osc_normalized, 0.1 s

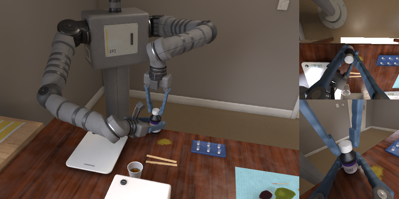R 529 -6 41, -33 88 -34, 93 36 0, 40. L 533 -15 108, 0 0 -100, 73 68 0, 28. Camera 1304 -437 656, -78 39 -49, 44 90 3

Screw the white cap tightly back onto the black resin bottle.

[-0.002, -0.001, 0.000, -0.001, -0.002, 0.024, 0.52, 0.000, 0.000, 0.000, -0.002, -0.002, -0.333, 0.71]
